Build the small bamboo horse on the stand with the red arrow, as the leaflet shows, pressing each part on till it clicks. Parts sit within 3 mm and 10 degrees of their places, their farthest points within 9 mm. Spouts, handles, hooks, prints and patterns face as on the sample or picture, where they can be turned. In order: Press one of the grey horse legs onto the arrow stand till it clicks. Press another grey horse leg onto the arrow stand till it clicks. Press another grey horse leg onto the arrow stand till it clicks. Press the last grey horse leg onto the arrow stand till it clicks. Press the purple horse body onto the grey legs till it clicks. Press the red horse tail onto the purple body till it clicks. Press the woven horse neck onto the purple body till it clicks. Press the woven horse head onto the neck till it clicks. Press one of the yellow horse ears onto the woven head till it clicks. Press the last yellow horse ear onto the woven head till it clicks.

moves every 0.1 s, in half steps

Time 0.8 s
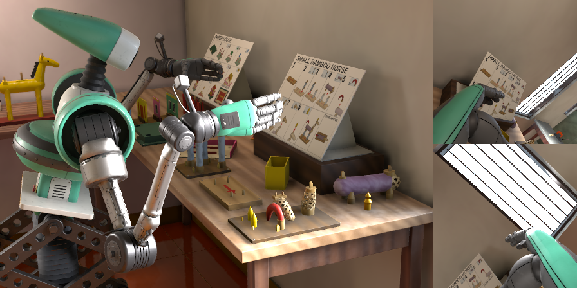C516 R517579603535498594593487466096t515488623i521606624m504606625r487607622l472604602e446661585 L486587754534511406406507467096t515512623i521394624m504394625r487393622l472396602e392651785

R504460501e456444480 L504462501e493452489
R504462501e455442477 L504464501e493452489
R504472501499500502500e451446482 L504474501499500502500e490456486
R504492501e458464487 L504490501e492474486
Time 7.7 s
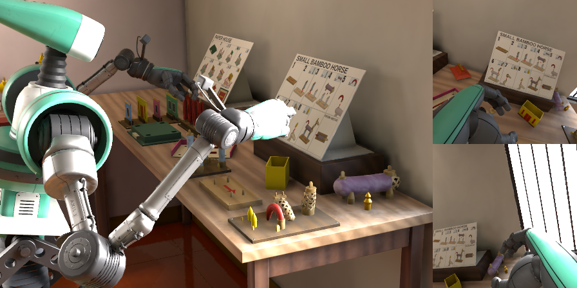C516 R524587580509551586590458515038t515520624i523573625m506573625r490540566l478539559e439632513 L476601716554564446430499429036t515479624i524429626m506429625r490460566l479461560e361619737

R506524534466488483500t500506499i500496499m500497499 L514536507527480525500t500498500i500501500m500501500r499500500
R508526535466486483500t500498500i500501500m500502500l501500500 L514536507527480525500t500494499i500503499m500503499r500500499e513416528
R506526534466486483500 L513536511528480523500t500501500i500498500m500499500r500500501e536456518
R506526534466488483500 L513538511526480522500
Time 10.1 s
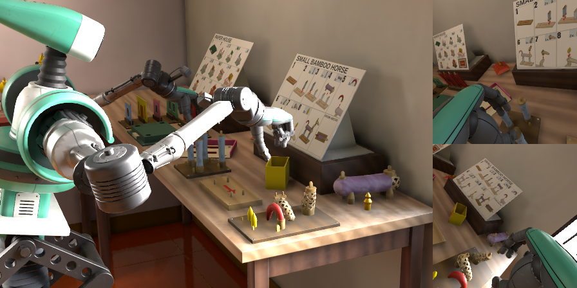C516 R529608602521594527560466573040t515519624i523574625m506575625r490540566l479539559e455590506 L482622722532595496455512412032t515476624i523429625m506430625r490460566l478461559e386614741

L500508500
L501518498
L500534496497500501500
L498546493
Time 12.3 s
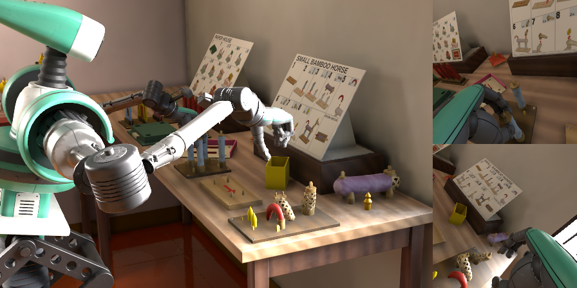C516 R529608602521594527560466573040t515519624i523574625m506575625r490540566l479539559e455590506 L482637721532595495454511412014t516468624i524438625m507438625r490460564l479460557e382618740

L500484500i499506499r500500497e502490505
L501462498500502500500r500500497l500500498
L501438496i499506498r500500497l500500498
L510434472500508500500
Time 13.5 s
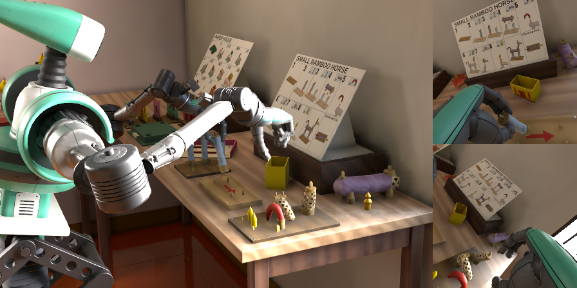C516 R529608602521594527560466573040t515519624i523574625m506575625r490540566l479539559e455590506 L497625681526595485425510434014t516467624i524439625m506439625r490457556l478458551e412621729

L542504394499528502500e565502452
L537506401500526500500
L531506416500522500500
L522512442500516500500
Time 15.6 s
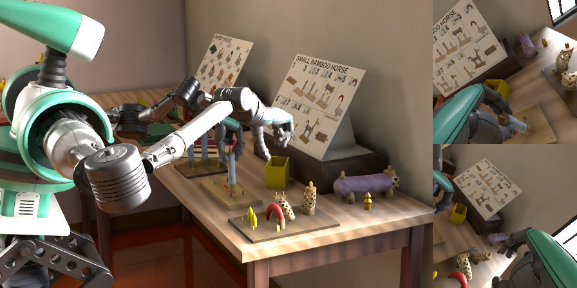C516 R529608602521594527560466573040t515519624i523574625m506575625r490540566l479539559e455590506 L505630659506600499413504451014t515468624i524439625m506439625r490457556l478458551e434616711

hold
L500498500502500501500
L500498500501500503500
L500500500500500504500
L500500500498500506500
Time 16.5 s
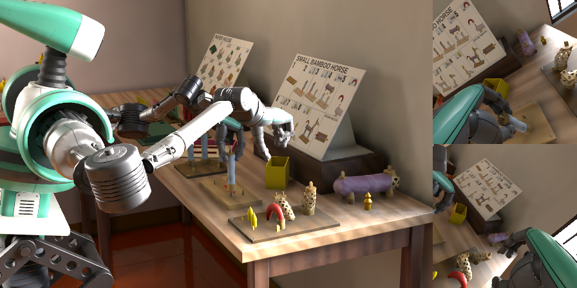C516 R529608602521594527560466573040t515519624i523574625m506575625r490540566l479539559e455590506 L505630659502600499413501451014t515468624i524439625m506439625r490457556l478458551e435616710

L500510500
L499512502
L498512499t499490497i499505499e498498506
L498510499e498498506
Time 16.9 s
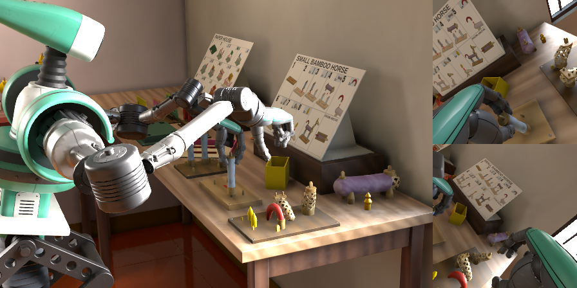C516 R529608602521594527560466573040t515519624i523574625m506575625r490540566l479539559e455590506 L505633659502600499413501451014t515468624i524439625m506439625r490457556l478458551e434617710

hold
hold
hold
hold
L500506500t501487495i499506498m500507496
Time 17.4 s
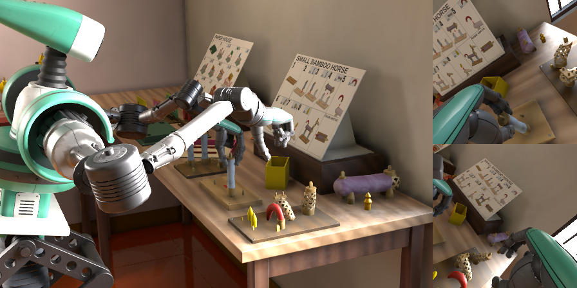C516 R529608602521594527560466573040t515519624i523574625m506575625r490540566l479539559e455590506 L505633659502600499413502451014t514468624i524439625m506439625r490457556l478458551e434617711

L499512502501500503500t502478492i498510497m500511495r500500501
L499518502t502474489i498512495m500513493
L500520500i498513496m500514494
L500522500499500502500t502474490r500500499
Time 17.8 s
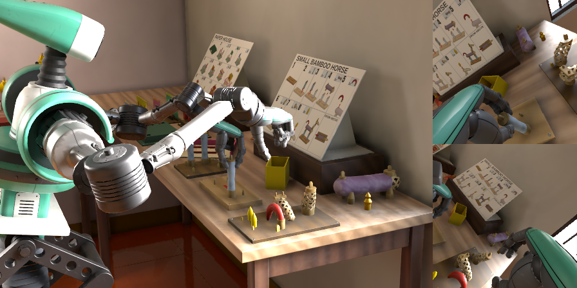C516 R529607602521594527560466573040t515519624i523574625m506575625r490540566l479539559e455590506 L505635659502600500413502451012t515467624i524440625m506439625r490457557l478458551e434617711

L500526500i498512496
L499526502
Lt503474489i498513495m499513495
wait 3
L500516500
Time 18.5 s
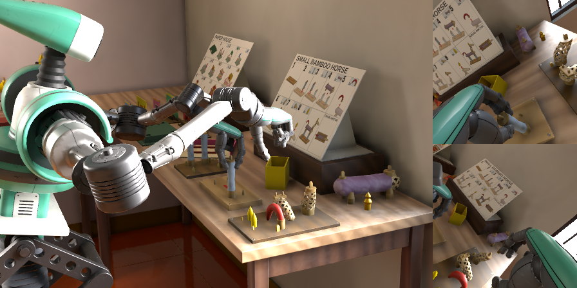C516 R528608602521594527560466573040t515519624i523574625m506575625r490540566l479539559e455590506 L505636659502600499413502451012t515467624i525441625m506440624r490457556l478458551e433618711

L500508500501500503500
L500502500
L500496500500500500500t502480493i498509497m500509496
Lt501493498i499503499m500503499
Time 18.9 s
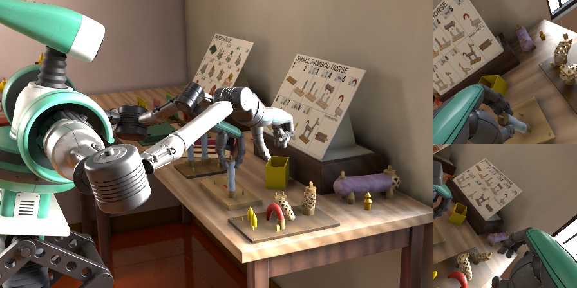C516 R529608602521594527560466573040t515519624i523574625m506575625r490540566l479539559e455590506 L505635659502600500413501451012t515467624i525441625m506440625r490457556l478458551e434618710

Lt500500499i500499500m500499500
L498500499t500501500i500499500m500499500
L498498499t500501500i500498500m500498500
L500488500t500501500i500498500m500498500
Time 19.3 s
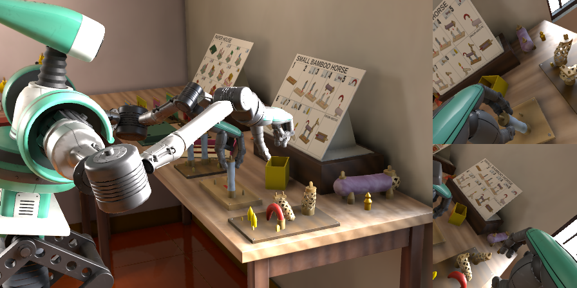C516 R529608602521594527560466573040t515519624i523574625m506575625r490540566l479539559e455590506 L505635659502600499413501451017t515470624i525439625m506438625r490457556l478458551e434618711

L499474502500502500500t500502500i500498500m500497500
L499452508501504498500t500507500i500492500m500493500r500501504l500501503
L496438522503506499500
L494450557509516499500i499494500r500502507l501502506
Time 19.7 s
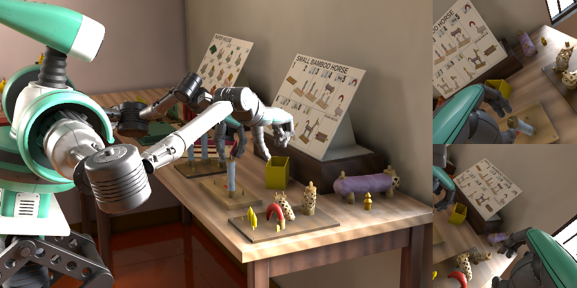C516 R529608602521594527560466573040t515519624i523574625m506575625r490540566l479539559e455590506 L505627661503600500412502453029t515475624i525432625m506431625r490458559l478459553e435614711

L491478593513526499500l500501503e450482571
L489498615516530497500r500499503l500500503
L488502619516532497500r500500502l500500502
L488502617518532498500r500500502
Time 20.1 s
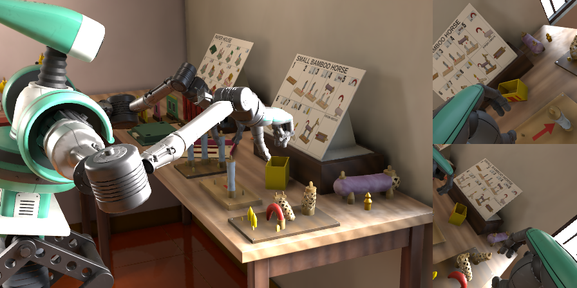C516 R529608602521594527560466573040t515519624i523574625m506575625r490540566l479539559e455590506 L503625682505599509405507471032t515477624i524429625m506430625r490458564l478460557e422612726

L488502617518532498500
L487502615516532497500r500501501l501500501
L487502617516532497500r500501501e412482548
L487502617516532497500l500501501e414478541
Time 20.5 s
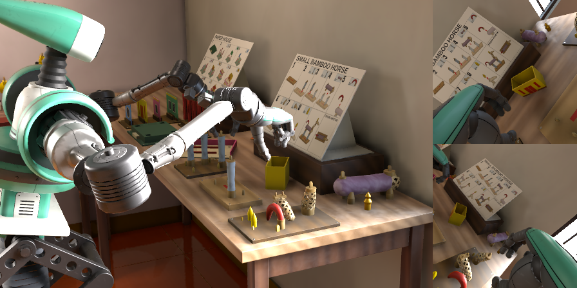C516 R529608602521594527560466573040t515519624i523574625m506575625r490540566l479539559e455590506 L501625705509598519401511494032t515477624i524429625m506430625r490460566l479460559e405610737

L487502615518532498500l500501501
L489504605516528497500
L492504591513524499500
L494508562509516499500
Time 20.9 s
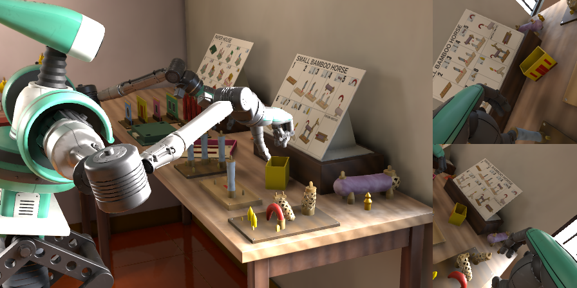C516 R529608602521594527560466573040t515519624i523574625m506575625r490540566l479539559e455590506 L500625726515595527402511515032t515477624i524429625m506430625r490460566l479461560e392607742

L496514533504510500500
L498512510
hold
hold
hold
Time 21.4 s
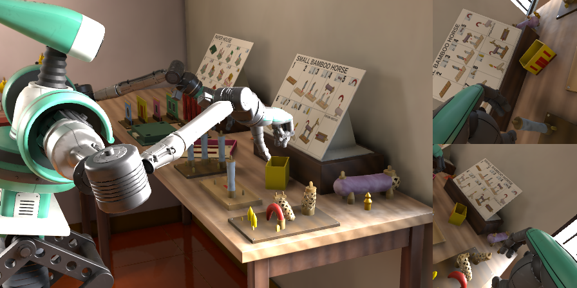C516 R529608602521594527560466573040t515519624i523574625m506575625r490540566l479539559e455590506 L499627731516594528403511519032t515477624i524429625m506430625r490460566l479461560e389606743

L498508499
L500518500
L500534500
L500544500500498500500t500498500i500502500m500503500
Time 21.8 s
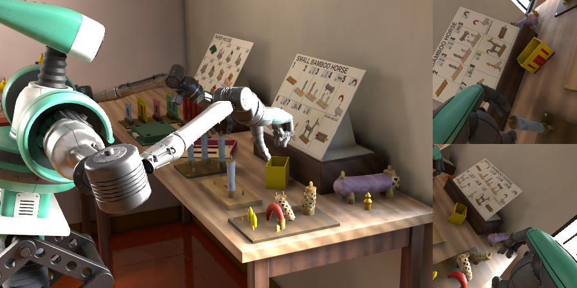C516 R529608602521594527560466573040t515519624i523574625m506575625r490540566l479539559e455590506 L499632731516594528402511519032t515477624i524429625m506430625r490460566l479461560e389607742

L498542499t500496500i500505500m500505500
L500528500
L500514500t500497500
Lt501498500
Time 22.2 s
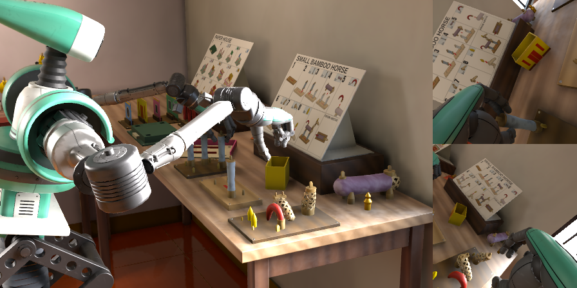C516 R529608602521594527560466573040t515519624i523574625m506575625r490540566l479539559e455590506 L499637731516594529402511518024t515473624i524434625m506435625r490460566l479461560e387609742

Lt500500501
Lt500499500i500501500m500501500
Lt500495499i500504499m500504499r500500498l500500498
Lt500495500i500504500m501505500r499500500l501500500
Li500504500r500500501
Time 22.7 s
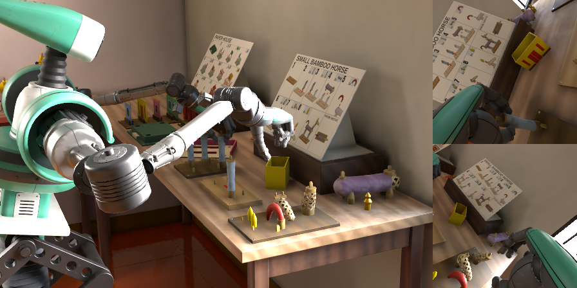C516 R529608602521594527560466573040t515519624i523574625m506575625r490540566l479539559e455590506 L499637731516594529402511518017t515470624i524438625m506438625r490460565l479461559e387609742

Lt500502500i500503500m500499500r500500501l500500501
Lt500499500i499500500m500501500
Lt501494499i499501500m500503499r500500499l500500499
Lt501490497i499502499m500505498r500500497l501500497
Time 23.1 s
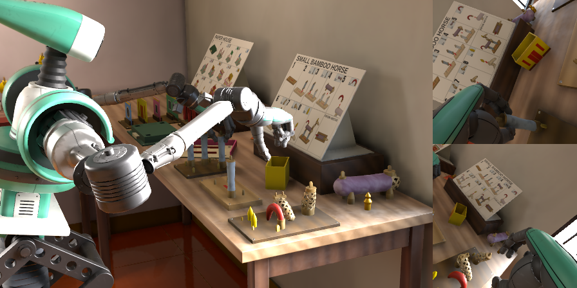C516 R529608602521594527560466573040t515519624i523574625m506575625r490540566l479539559e455590506 L499637731516594529402511518016t515469624i523438625m507438625r490460566l479461559e387609742

L500498500t501492498m500504498
L500490500i500503499r500500497l501500497
L500478500t500493498r500500497l501500497
L499456497t500492498r500500497
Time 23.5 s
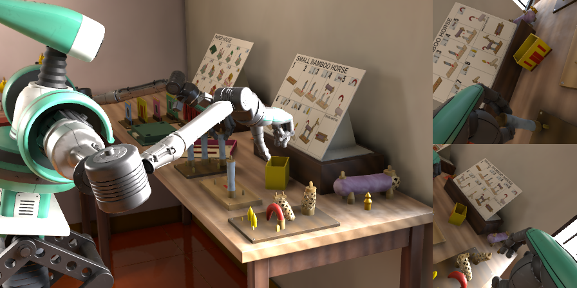C516 R529608602521594527560466573040t515519624i523574625m506575625r490540566l479539559e455590506 L499635731516594529402511518015t515469624i524438625m507439625r490460561l479461555e388609742

L501440492500502500500m499504499r500500497l500500498
L508440462500508500500i499504499r500500497l500499498
L512454432499514502500e538492495
L518478406499520502500m500505498r500499498l500499498e544500491
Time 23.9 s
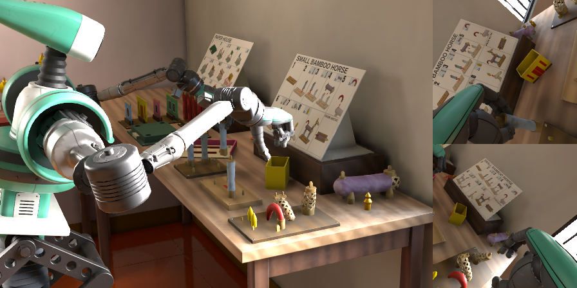C516 R529608602521594527560466573040t515519624i523574625m506575625r490540566l479539559e455590506 L501624722517595527404511525015t515469624i523439625m506439625r490460558l479460553e393607742

L520494399499522502500e548506486
L523504393499524502500l500499499
L521504392497522501500r499499499
L521506392498522499500
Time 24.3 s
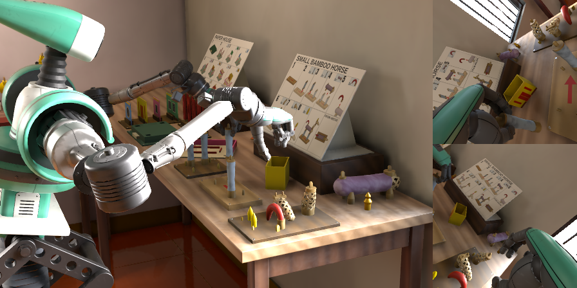C516 R529608602521594527560466573040t515519624i523574625m506575625r490540566l479539559e455590506 L505625701520595524409510539015t515469624i523439625m506439625r490459557l479459551e403609738

L520504394498522499500
L522502395497524501500i500503499r500498499l500499499
L522502395497522501500
L521504397497522501500
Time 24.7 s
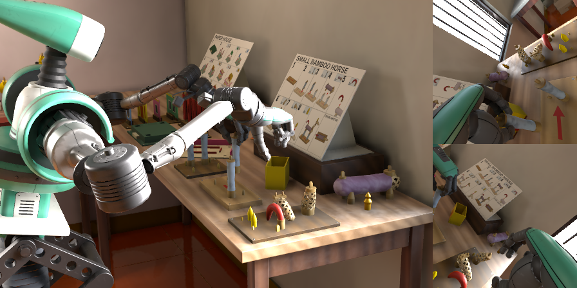C516 R529608602521594527560466573040t515519624i523574625m506575625r490540566l479539559e455590506 L510626679523595519416510553015t515469624i524439625m506439625r490457556l478458551e414611732

L520506401500522500500e553500462
L517506414500518500500
L512510434498514499500
L506518462498508499500
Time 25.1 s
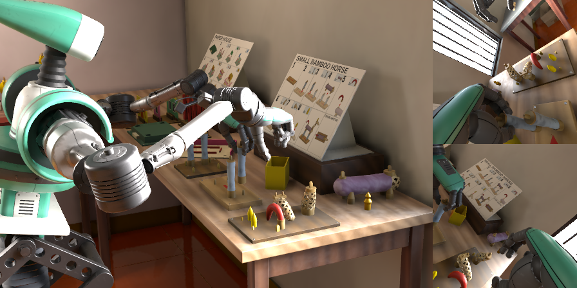C516 R529608602521594527560466573040t515519624i523574625m506575625r490540566l479539559e455590506 L513628663525596516422510562015t515469624i524439625m506439625r490457556l478458551e423612725

L503520486
L501514498
hold
hold
L500500500
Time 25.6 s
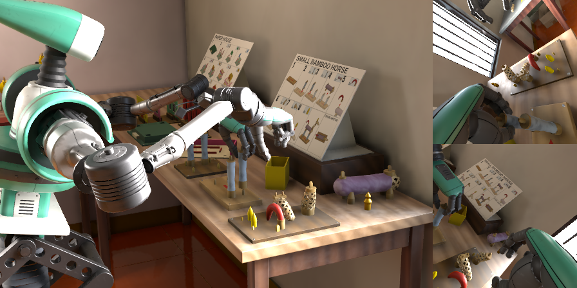C516 R529608602521594527560466573040t515519624i523574625m506575625r490540566l479539559e455590506 L513630662525595516423510563015t515469624i524439625m506439625r490457556l478458551e424613724

L500502500502500501500
L500504500
L500506500
L500510500
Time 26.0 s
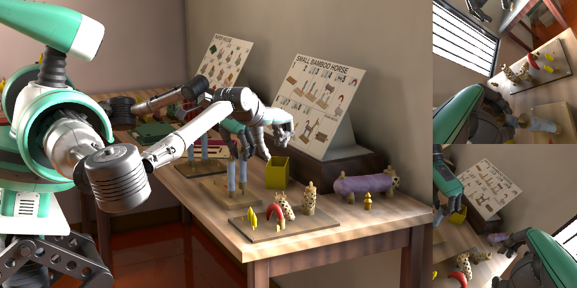C516 R529608602521594527560466573040t515519624i523574625m506575625r490540566l479539559e455590506 L513631662525595516423509563015t515469624i524439625m506439625r490457556l478458551e424613724

L499514502
L499514502
L500510500
hold
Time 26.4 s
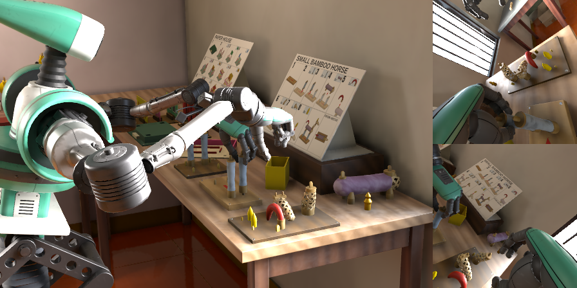C516 R529608602521594527560466573040t515519624i523574625m506575625r490540566l479539559e455590506 L513633663525595516423509563015t515469624i524439625m506439625r490457556l478458551e423615724

hold
hold
L500506500t501486496i499506498m500507497l500500501
L499514502t502479493i498509497m499510496
L499522502501500503500
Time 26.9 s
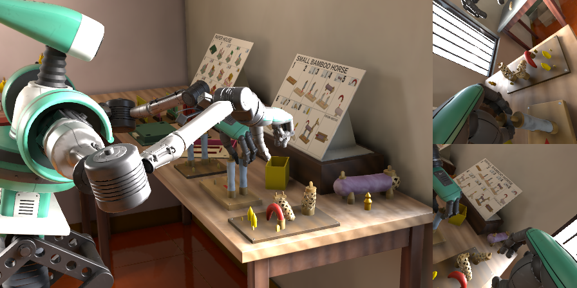C516 R529608602521594527560466573040t515519624i523574625m506575625r490540566l479539559e455590506 L513635662525595516423509563014t515468624i524439625m506439625r490457556l478458551e423615724

L499522502t502479493i499510497m499511496
L499526502t502478492i499511496m500512495
L499530502500500504500t503476491i498512496l501500500
L501530503t504474490i498512496m500513494
